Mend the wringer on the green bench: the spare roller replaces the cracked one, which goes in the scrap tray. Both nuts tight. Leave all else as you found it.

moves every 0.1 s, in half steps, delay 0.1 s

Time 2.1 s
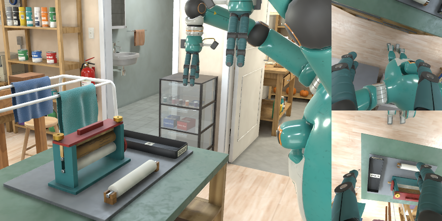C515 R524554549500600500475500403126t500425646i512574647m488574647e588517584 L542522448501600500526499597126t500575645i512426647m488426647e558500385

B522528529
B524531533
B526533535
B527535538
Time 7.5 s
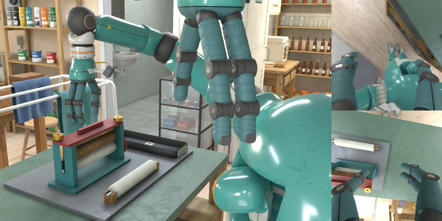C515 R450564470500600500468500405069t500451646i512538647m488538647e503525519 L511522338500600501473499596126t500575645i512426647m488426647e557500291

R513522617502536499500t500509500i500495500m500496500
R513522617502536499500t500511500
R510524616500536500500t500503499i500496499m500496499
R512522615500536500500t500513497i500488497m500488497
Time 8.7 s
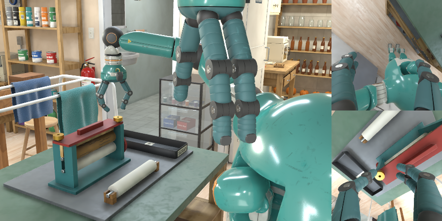C515 R458578544500600499409500458043t500469645i512529646m488529647e531533535 L511522338500600501473499596126t500575645i512426647m488426647e557500291

R503506537503512501500
R500502516503506501500
R501500506
hold
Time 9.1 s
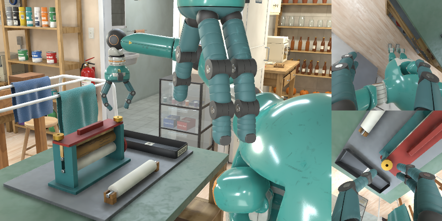C515 R459580554500600500405500468043t500469645i512530646m488530647e530533535 L511522338500600501473499596126t500575645i512426647m488426647e557500291

R500500500
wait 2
R501512497
R501524497
R502538499
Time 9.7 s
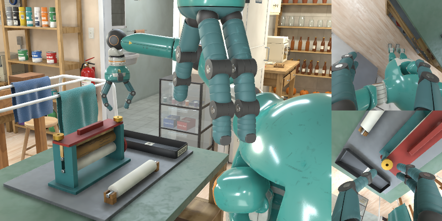C515 R459581554500600500405500468043t500469645i512530646m488530647e530533535 L511522338500600501473499596126t500575645i512426647m488426647e557500291

R500544500
R499538498
R500528500
R500514500
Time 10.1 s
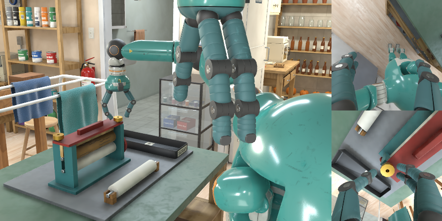C515 R459590554500600500405500468043t500469645i512530646m488530647e531533535 L511522338500600501473499596126t500575645i512426647m488426647e557500291

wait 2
Rt500504500i500497500m500496500
Ri500496500m500495500
R500500500500498500500t500504500m500495500
R501500497t500504500i500496500m500495500
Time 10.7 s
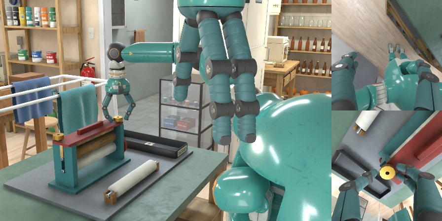C515 R459591554500600500405500468039t500472645i512528646m488527647e531533535 L511522338500600501473499596126t500575645i512426647m488426647e557500291

Rt500504500i500496500m500495500
R500500500t500504500i500496500m500495500
R501500502500498500500t500504501i500496501m500495500
Rt500504500i500496500m500500499
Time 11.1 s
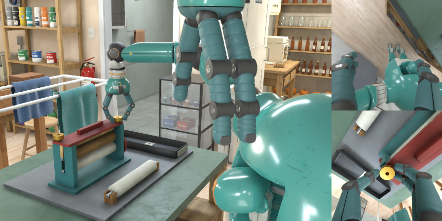C515 R459591554500600500405500467030t500476645i512523646m488522647e532533535 L511522338500600501473499596126t500575645i512426647m488426647e557500291

R500500500500498500500t500499500i500496500
R500500500500488500500i500498500
R500500500500448500500t500514495i500491497m500488497
R500500500500406500500t500525490i500483494m500480494
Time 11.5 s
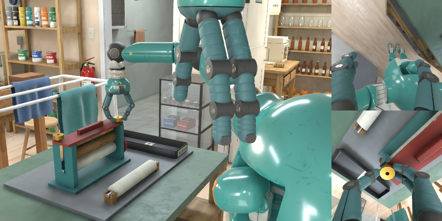C515 R459591554500600500407500463029t500476646i512521647m488523646e532533535 L511522338500600501473499596126t500575645i512426647m488426647e557500291

R498500501500384500500t500523491m500482495
R498498501500380500500t500525489i500482493m500480493
R498498501500380500500i500482493e498506501
R497500499500380500500
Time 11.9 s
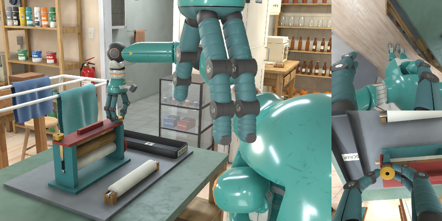C515 R459591554500600500459500409024t500479645i512520646m488521646e531533535 L511522338500600501473499596126t500575645i512426647m488426647e557500291

R497498499500378500500
R497498499501380502500t500527487i500480492m500478491
R498500497501378502500
R498498497500378500500t500526488i500481492m500479492
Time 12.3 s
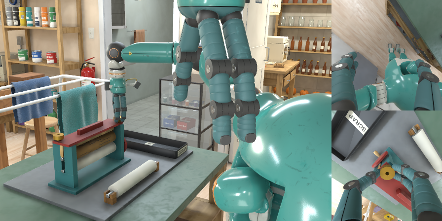C515 R459591554500600500545500411024t500479645i512520646m488521646e531533535 L511522338500600501473499596126t500575645i512426647m488426647e556500291

R498498497502378499500
R500500496500378500500t500529486i500479491m500477491
R500498496500378500500t500532484i500476490m500474490e504508503
R500498496500378500500t500533482i500475489m500473488
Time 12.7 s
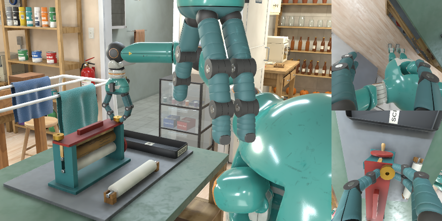C515 R459591554500600500598500479024t500479645i512519646m488520646e531533535 L511522338500600501473499596126t500575645i512426647m488426647e557500291

R500498496500378500500
R502498495500380500500
R503498496500380500500
R503498496500380500500
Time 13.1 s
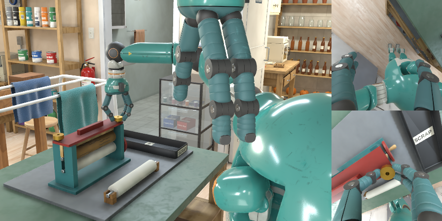C515 R458591554500600500578500563023t500480645i512519646m488520646e531534535 L510522338500600501473499596126t500575645i512426647m488426647e557500291

R503498498500378500500
R503498498500378500500
R503498498500378500500
R504498500500380500500e504506503
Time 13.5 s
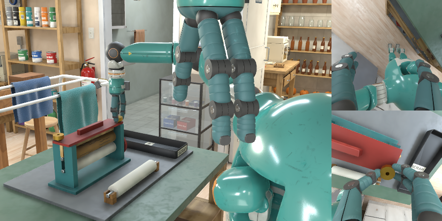C515 R459591554500600500500500600023t500480645i512519646m488520646e531533535 L510522338500600501473499596126t500575645i512426647m488426647e557500291

R504498500500380500500
R503498501500388500500
R503498501500430500500t500529486i500477491m500475490
R503498501500472500500i500478491
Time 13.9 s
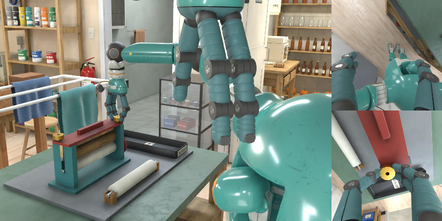C515 R459591553500600500424500565023t500480645i512519646m488520646e532534535 L510522338500600501473499596126t500575645i512426647m488426647e557500291

Rt500523490i500482494m500480493
Rt500526488i500480492m500477491
Rt500522491i500483494m500481493
Rt500508497i500494498m500493498
R501500502500502500500t500499500i500501500m500501500
R501500502500504500500t500498500i500502500m500502500
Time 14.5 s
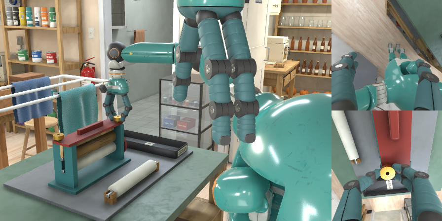C515 R459591553500600501417500555024t500479645i512520646m488521646e532534535 L510522338500600501473499596126t500575645i512426647m488426647e557500291

R501500502499506498500t500497500i500503500m500503500
R500500500499510498500t500497500i500503500m500503500
R499500498500522500500t500497500
R499500498500558500500i500502500
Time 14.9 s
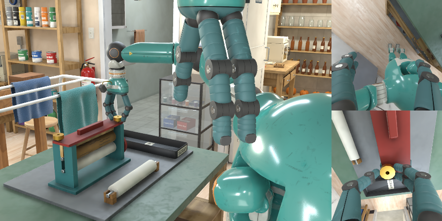C515 R459591554501600500419500559031t500476645i512524647m488524647e531534535 L511522338500600501473499596126t500575645i512426647m488426647e557500291

R499500498498596501500i500502500m500501500
R497500499500616500500t500499500m500501500
R498500501500620500500t500499500
R498500501500620500500e501506502
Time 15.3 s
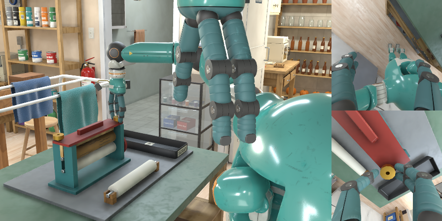C515 R459591554500600500467500594035t500474645i512526647m488526647e531533535 L511522338500600501473499596126t500575645i512426647m488426647e557500291

R500500500500620500500
R497498499500620500500
R500500500500620500500
R498500501500620500500
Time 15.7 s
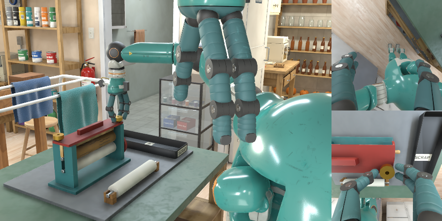C515 R459591554500600500552500585036t500473645i512526647m488526647e531534535 L511522338500600501473499596126t500575645i512426647m488426647e557500291

R498500501500620500500
R498500501500622500500
R500500500500620500500
R500500500500618500500
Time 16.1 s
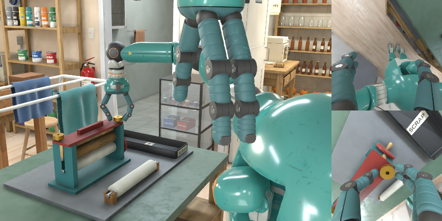C515 R459591554500600500599500513036t500473645i512526647m488526647e531533535 L511522338500600501473499596126t500575645i512426647m488426647e557500291

R501500502500618500500e501506502
R501500502500620500500
R501500502500622500500
R503500501500620500500
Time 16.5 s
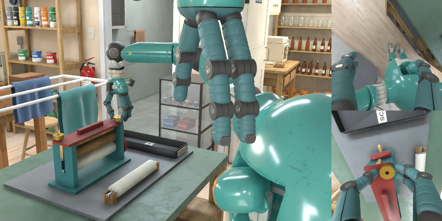C515 R459591554500600500573500432036t500473645i512526647m488526647e531534535 L511522338501600501473499596126t500575645i512426647m488426647e557500291

R500500500498618501500
R500500500498618501500
R502500499500620500500
R502500499500622500500
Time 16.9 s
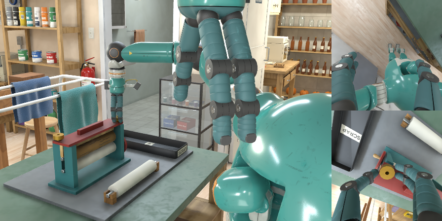C515 R459591554500600500495500400036t500473645i512526647m488526647e531533535 L511522338500600501473499596126t500575645i512426647m488426647e557500291

R502500499499620498500
R500500500497620499500e498506501
R500500500500612500500
R500500500500570500500
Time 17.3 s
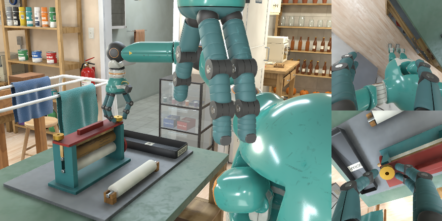C515 R459591554500600500419500441036t500473645i512526647m488526647e531533535 L511522338500600501473499596126t500575645i512426647m488426647e557500291

R502500499500526500500
hold
R500500500
hold
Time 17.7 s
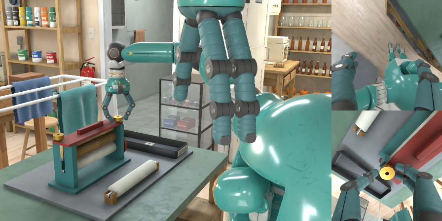C515 R459591554500600500405500469036t500473645i512526647m488526647e531533535 L511522338500600501473499596126t500575645i512426647m488426647e557500291

hold
Rt500505500i500495500m500495500
R500500500500498500500
Ri500495500m500495500
R500500500500498500500t500505500i500495500m500495500
R500500500500496500500t500499500i500495500m500498500
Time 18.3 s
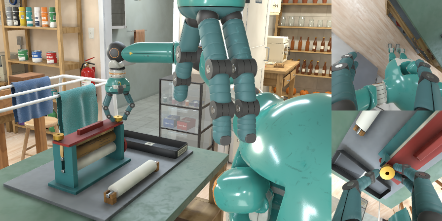C515 R459591554500600500405500468028t500477645i512522647m488522647e531533535 L511522338500600501473499596126t500575645i512426647m488426647e557500291

R500500500500488500500t500505499i500496499m500495499
R500500500500448500500t500519493i500486495m500486495
R501500502500404500500t500531485i500477490m500477490
R498500501500382500500t500533482i500474488m500474488
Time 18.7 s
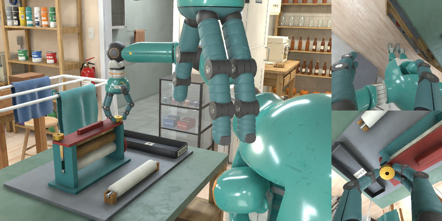C515 R459591554500600500417500444024t500479645i512520647m488520647e531533535 L511522338500600501473499596126t500575645i512426647m488426647e557500291

R498498501500380500500t500533482i500473488m500473488
R497498499501380502500
R497498499501380502500
R497498499500378500500e498506501
